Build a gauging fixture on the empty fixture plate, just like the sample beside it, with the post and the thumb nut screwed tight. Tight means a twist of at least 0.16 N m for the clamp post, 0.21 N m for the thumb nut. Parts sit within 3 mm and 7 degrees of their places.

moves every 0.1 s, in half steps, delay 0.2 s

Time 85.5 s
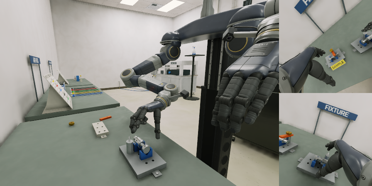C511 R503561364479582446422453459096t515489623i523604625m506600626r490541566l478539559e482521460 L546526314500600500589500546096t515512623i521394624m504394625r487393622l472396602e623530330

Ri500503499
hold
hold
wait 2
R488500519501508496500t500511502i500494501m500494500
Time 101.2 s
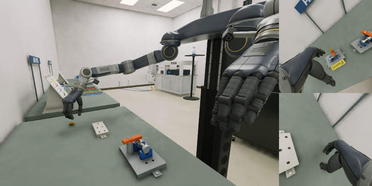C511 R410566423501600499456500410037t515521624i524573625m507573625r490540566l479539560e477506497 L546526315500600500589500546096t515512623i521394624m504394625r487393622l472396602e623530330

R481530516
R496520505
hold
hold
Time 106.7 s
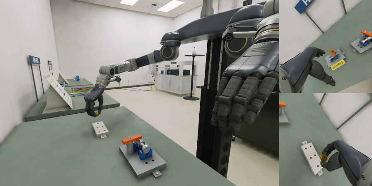C511 R441561418500600500448500414021t515528624i524564626m506564625r490541557l479541552e483502513 L546526315500600500589500546096t515512623i521394624m504394625r487393622l472396602e623530330

R569482420500498500500r500502499e471496435
R569484420e474500428
R569484420e477500420
R569486420e481502416
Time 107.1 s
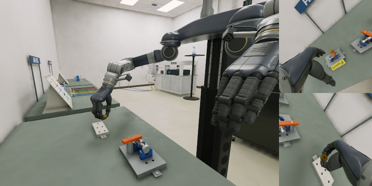C511 R458557397500600500449500414021t515528624i524564626m506564625r490543556l478542551e477501501 L546526315500600500589500546096t515512623i521394624m504394625r487393622l472396602e623531330

R569486420498498499500e486500413
R569486420e492500409
R569486421e498498405
R568492423499498502500e504500405
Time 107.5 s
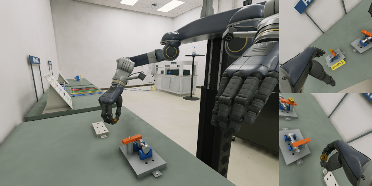C511 R473554379500600500450500413021t515528624i524564626m506564625r490543556l478542551e473500483 L546526315500600500589500546096t515512623i521394624m504394625r487393622l472396602e623530330

R561498431e510502414
R541514454e511508442
R521526478
R508520497
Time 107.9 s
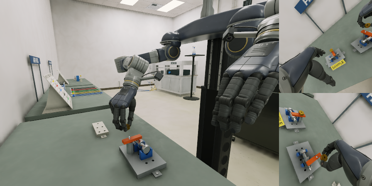C511 R487554362499600500451500413021t515528624i524564626m506564625r490543556l478542551e473500462 L546526314500600500589500546096t515512623i521394624m504394625r487393622l472396602e623531330

hold
hold
hold
hold
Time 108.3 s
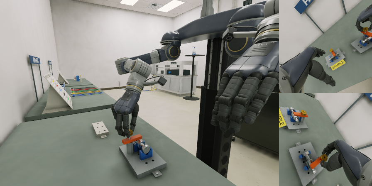C511 R488557361499600500451499413021t515528624i524564626m506564625r490543556l478542551e475502459 L546526315500600500589500546096t515512623i521394624m504394625r487393622l472396602e623530330

R501500503499498497500
R503502503500498496500
R501504503500500496500
R501506503
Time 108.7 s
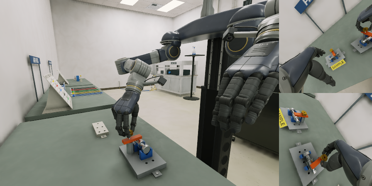C511 R488558361501600499451500413021t515528624i524564626m506564625r490543556l478542551e475503459 L546526314500600500589500546096t515512623i521394624m504394625r487393622l472396602e623530330

R501506503
R500506504
hold
R501500503
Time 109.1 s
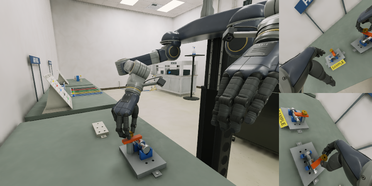C511 R488559361502600499451501413021t515528624i524564625m506564625r490543556l478542551e475504459 L546526314500600500589500546096t515512623i521394624m504394625r487393622l472396602e623530330

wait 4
R501500503
hold
hold
Rt500505499i499497499m500497499
Rt500499500i500499500m500499500
Rt500499500i500502500m500502500
Rt500498500i500503500m500503500
R500500504t500497500i500504500m500504500
R507500505t500496500i500506500m500505500r500499502l500499501
R539500504501500503500t500498500i500504500r500497503l500499504
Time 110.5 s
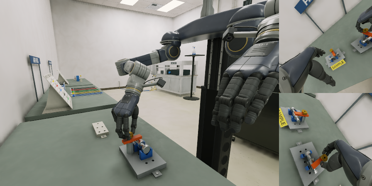C511 R488560361502600499451501413025t515526624i524565625m506566625r490543556l478542551e475504459 L546526314500600500589500546096t515512623i521394624m504394625r487393622l472396602e623530330

R562500507500500504500r500499505l500499503
R524500516r500499503l501499505e499500502
R465498529m500496499r500500502l500500503e489490534
R433498541r500500502l500500503e486488553
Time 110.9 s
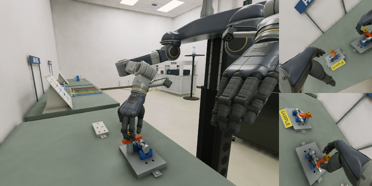C511 R495560361501600500451500413035t515523624i524571625m506574626r490541559l478540554e476505457 L546526314500600500589500546096t515512623i521394624m504394625r487393622l472396602e623530330

R423502543m498491498r500500502
R439502502m499488497r500500502
R469498452i498490499m500497500r500500502l501500501
R509496443i500498499m500501500r500500502
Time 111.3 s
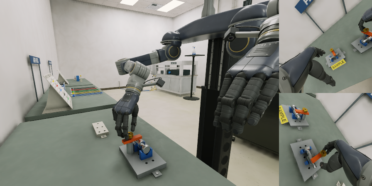C511 R486560366500600500452500412037t515523624i525578626m506572625r490541562l478540558e474504466 L546526314500600500589500546096t515512623i521394624m504394625r487393622l472396602e623530330

R540498462r500500502
R551498473i500501500l500499501e510496457
R559498475t509503500r500499501
R562496507498500499500t514510500
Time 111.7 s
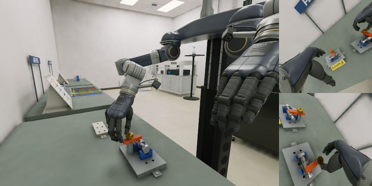C511 R484560358500600501451500413035t507520624i524570625m506570625r490541565l479540559e475504457 L546526315500600500589500546096t515512623i521394624m504394625r487393622l472396602e622530330

R551500545t508509499
R505500553t501502500
R455500545t498500500e487494551
R432500543t497499500e486486553
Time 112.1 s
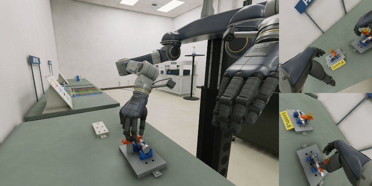C511 R496560359500600500451500413032t517523624i524570625m506571625r490540566l478539560e476505455 L547526314500600500589500546096t515512623i521394624m504394625r487393622l472396602e623531330

R423502543m498492499
R442502501m498489498
R467500451i498490499m499497500
R508498445i500498500m500501500
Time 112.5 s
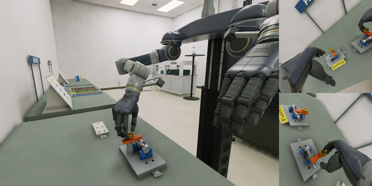C511 R486560366500600500452500412037t515523624i525579626m507572625r490540566l478539560e473503466 L546526314500600500589500546096t515512623i521394624m504394625r487393622l472396602e623530330

R542498463e509494454
R552498471i500501500
R557496475t509503501
R562496507t514511501
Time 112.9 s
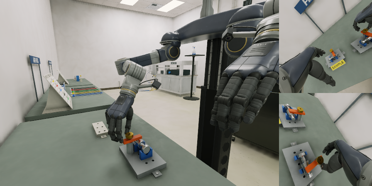C511 R484560358500600501451501413035t507520624i524570625m506571625r490540566l478539560e475502457 L546526315500600500589500546096t515512623i521394624m504394625r487393622l472396602e622530330

R551500545t507509500
R503500553t500502500e487500544
R455500545
R434498543t498499500
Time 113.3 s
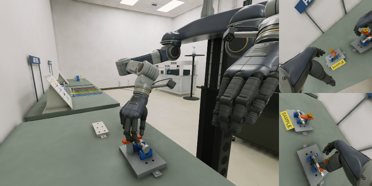C511 R497560359500600500451500413032t517524625i523571625m506571625r490540566l478539560e476504455 L547526314500600500589500546096t515512623i521394624m504394625r487393622l472396602e623531330

R426502542m498491498
R442502501t499499500m498488498e497490503
R467500451i498490499m499497500e505490453
R507498443i500498500m500501500e510494440
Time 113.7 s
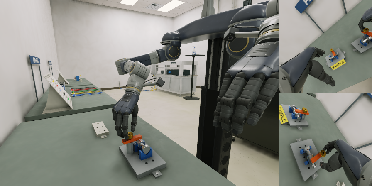C511 R485560366500600500452500412037t516523625i525578626m507573625r490540566l478539560e474503466 L546526314500600500589500546096t515512623i521394624m504394625r487393622l472396602e623530330

R542498463
R551498473i500501500
R559498475t508503500i500501500
R562496507t513510500
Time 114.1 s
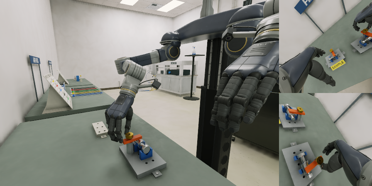C511 R484560358500600501451501413035t507520624i524570625m506571625r490540566l478539560e475502457 L546526315500600500589500546096t515512623i521394624m504394625r487393622l472396602e622530330

R551498545t507510499e493502523
R505500553t501502500
R456500543
R435500541t498499500
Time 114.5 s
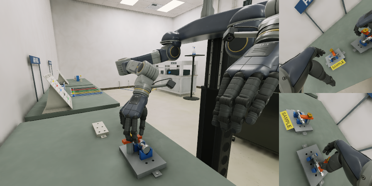C511 R497560359500600500451500413032t517523624i524571625m507571625r490540566l478539560e476503455 L547526314500600500589500546096t515512623i521394624m504394625r487393622l472396602e623531330

R427502545m498492499
R456504515i498494499m498489498e496494516
R491500479i498489499m499497500e503492471
R504498472i500497500e504496467
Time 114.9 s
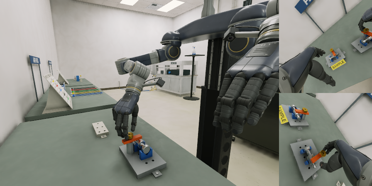C511 R486560366500600500452500412038t515523624i525579626m507573625r490540566l478539560e473503466 L546526314500600500589500546096t515512623i521394624m504394625r487393622l472396602e623530330

Ri501500500m500501500e501498485
Ri500501500
Ri500501500
hold
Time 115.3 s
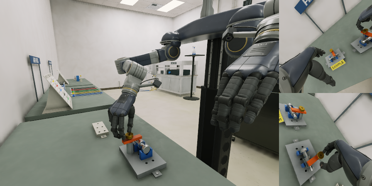C511 R484560363500600500451500413031t515523624i524570625m506570625r490540566l478539560e474502462 L546526314500600500589500546096t515512623i521394624m504394625r487393622l472396602e623531330

hold
R500498504
hold
R499498502
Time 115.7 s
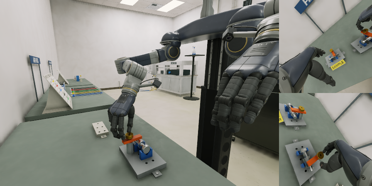C511 R484560363500600500451500413032t515523624i524570625m506570625r490540566l478539560e474502462 L546526315500600500589500546096t515512623i521394624m504394625r487393622l472396602e622530330

hold
hold
hold
R485500490
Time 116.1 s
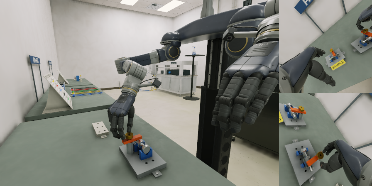C511 R484560363500600500451500413032t515523624i524570625m506570625r490540566l478539560e474502462 L546526314500600500589500546096t515512623i521394624m504394625r487393622l472396602e623531330

R477500476
R506500474
R538498478499500502500
R552498475
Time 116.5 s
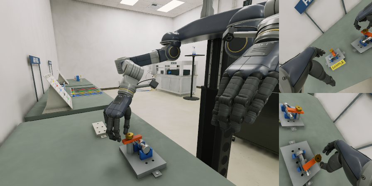C511 R481560359500600500451500413032t515523624i524570625m506570625r490540566l478539560e474502460 L546526315500600500589500546096t515512623i521394624m504394625r487393622l472396602e623531330

R561498474t508501501e512502462
R569498505t515507501e504502489
R556498543t513512500e494502521
R506500552t502503500
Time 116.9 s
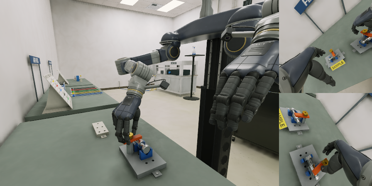C511 R491560356500600500452500413038t512518625i524570625m506570625r490540566l478539560e476502453 L546525315500600500589500546096t515512623i521394624m504394625r487393622l472396602e622530330

R454500542t498500500
R432500544
R425502544t498499500e488488553
R442502501m499490498
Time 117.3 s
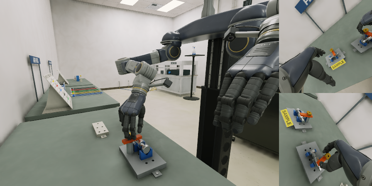C511 R494560362500600499453499412036t517524625i524570625m509578627r490540566l478539560e474503460 L547526314500600500589500546096t515512623i521394624m504394625r487393622l472396602e623530330

R470500450i498491499m500498500
R509498443i499498500
R540498464m500501500
R549498472i500501500m500501500e511500461
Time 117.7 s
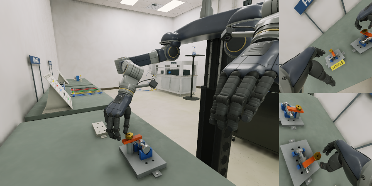C511 R481560360500600500451500413032t515523625i524570625m506570625r490540566l478539560e474501461 L546525315500600500589500546096t515512623i521394624m504394625r487393622l472396602e622530330

R557498475t507503500e511498461
R564496507t513510500e504504489
R554498544t508511499e495508524
R505500553t501502500e489504545
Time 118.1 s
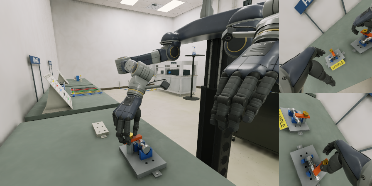C511 R492560355500600500451500413037t513519625i523571625m506571625r490540566l478539560e476501453 L546526315500600500589500546096t515512623i521394624m504394625r487393622l472396602e622531330

R453500544e486496553
R432500543t498498500e487492557
R423502543m498491498e489490551
R442502501i498493499m498489498
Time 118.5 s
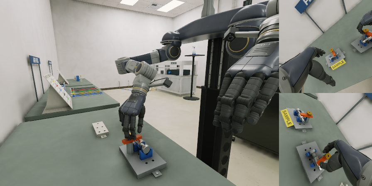C511 R491560363500600499452499412038t516524624i524572626m509581627r490540566l478539560e474502460 L547526314500600500589500546096t515512623i521394624m504394625r487393622l472396602e623530330

R468500449i498491499m499498500
R509498443i500498500m500501500
R541498465
R549498472e511498461
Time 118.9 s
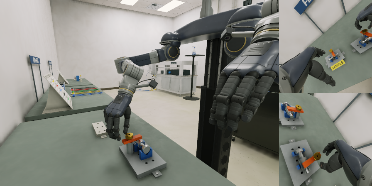C511 R481560360500600500451500413032t515523624i523570625m506570625r490540566l478539560e474501461 L546525315500600500589500546096t515512623i521394624m504394625r487393622l472396602e622530330

R557496475i500501500
R562496507t512511500
R551500545t507510500
R503500553t501502500e487500544
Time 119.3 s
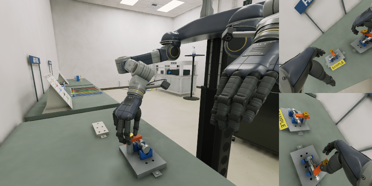C511 R492560355500600500451500413037t513519624i524571625m506571625r490540566l478539560e476501452 L546526315500600500589500546096t515512623i521394624m504394625r487393622l472396602e623530330

R455500545e485492550
R432498543t498499500e487492557
R423502543m497491498e489494556
R437502502i498495499m498487497e497494507
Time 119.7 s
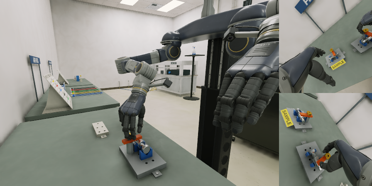C511 R492560363500600499453499412038t516523624i524572625m509581627r490540566l478539560e474502459 L547526314500600500589500546096t515512623i521394624m504394625r487393622l472396602e623530330

R465500452i497490499m499496499e507492449
R506498445i499497500m500500501
R540498462i500499500m500502501
R551498473i501501500
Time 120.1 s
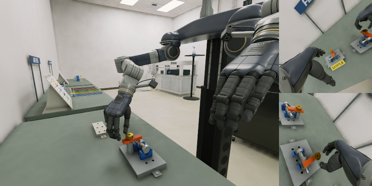C511 R481560362500600500451500413032t515523624i524571625m506569624r490540566l478539560e473500461 L546525315500600500589500546096t515512623i521394624m504394625r487393622l472396602e622530330

R559498475
R571496506i500501500e505504487
R577496540t521505502e495504518
R513498550t513505500e489500541
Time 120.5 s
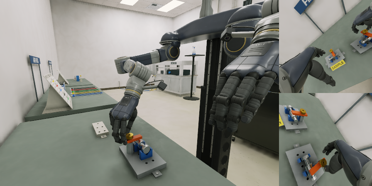C511 R489561356499600501451500413039t498516623i524571625m506571625r490540566l478539560e476501453 L545526315500600500589500546096t515512623i521394624m504394625r487393622l472396602e622531330

R457500539t503501500e487496551
R430500542t499499500e487492557
R416502547m498498499e489494558
R442504518m496488497e495494518
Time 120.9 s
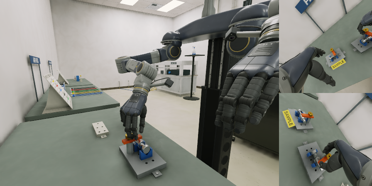C511 R495560363501600499454499411035t518523624i524571625m510575626r490540566l478539560e474501459 L548526314500600500588500547096t515512623i521394624m504394625r487393622l472396602e623530330

R478504485i496490499m498492498
R519498467m499499500
R534498472i500499500m500501501
R525498486
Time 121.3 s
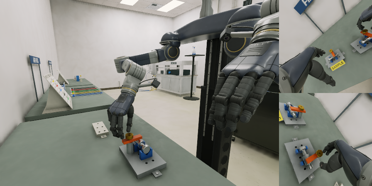C511 R484560364500600500451500413032t516523624i524571625m506569625r490540566l478539560e473500463 L545525315500600500589500546096t515512623i521394624m504394625r487393622l472396602e622530330

R507500498
hold
hold
R500500504t499503500i500496500m500495500
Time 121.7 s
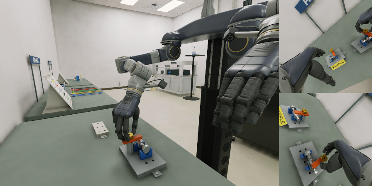C511 R488560360500600500451500413033t516523624i524570625m506571626r490540566l478539560e474501458 L546526314500600500589500546096t515512623i521394624m504394625r487393622l472396602e623531330

R501502503498502499500t499504500i500495500
Ri500495500m500494500
R501500503500498500500t500504500i500495500m500494500
R501498503500498500500i500495500m500494500
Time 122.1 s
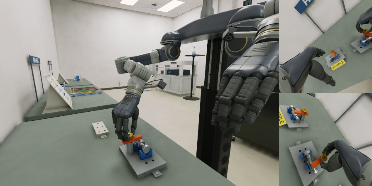C511 R488561361500600499450500413026t515526624i524566625m506566626r490540566l478539560e474501459 L546526314500600500589500546096t515512623i521394624m504394625r487393622l472396602e623530330

R501498503500502500500t501500500i500499500m500499499
R500498504500516500500t501511497i499495498m500494497r500501499l500500499
R500500504500532500500t502523492i498489496m500489494r500500497l501500497e506502479
R501498503500538500500t503530489i497485495m499485493
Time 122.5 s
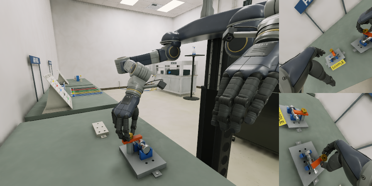C511 R488561361500600500449500414023t515526624i524564626m506564626r490540566l478539560e474501459 L546526314500600500589500546096t515512623i521394624m504394625r487393622l472396602e623530330

R501498503500538500500r500500497l501501497
R501498503500538500500t506526491m499486494r500500497l501501497
R499498502499540502500t509528490i498485495m500485494r500500497
R499498502499540502500r500500497l500500498e514502465
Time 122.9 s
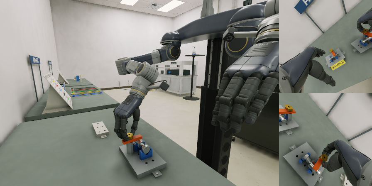C511 R488561361500600499427500431018t510529623i524563625m505563625r490540562l479540556e476503453 L546526314500600500589500546096t515512623i521394624m504394625r487393622l472396602e623530330

R500498504500538500500t512529489r500500497l500500498
R500498504500538500500i497487495l500500498
R499498502500540500500
R499498504502540501500t514529488m499484492r499501499l500501499
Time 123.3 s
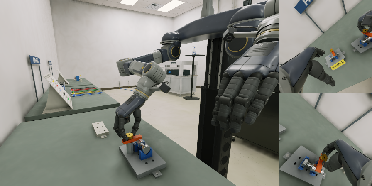C511 R488561361500600499411499455018t509529623i525561625m506563625r491540558l479540553e479504446 L546526314500600500589500546096t515512623i521394624m504394625r487393622l472396602e623530330

R500498504502538501500e521500463
R500498504500540500500
R500498504500540500500t515529488r500501499l500501499
R500498504500540500500
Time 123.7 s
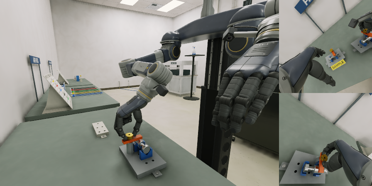C511 R488561360500600500401499483018t509529623i525561625m506563626r490541557l479541552e483505439 L546526314500600500589500546096t515512623i521394624m504394625r487393622l472396602e623530330

R500498504500540500500t517530488r500502499
R500498500498538499500i496486495m500487494e523498468
R501498498500536500500
R501498498500524500500
